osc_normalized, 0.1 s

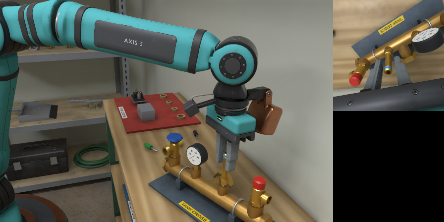R 767 -305 148, 0 -1 -100, -31 95 -1, 26. Camera 581 -829 494, 10 92 -39, 99 -11 0

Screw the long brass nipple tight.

[0.000, 0.000, 0.000, 0.005, 0.004, 0.314, 0.53]
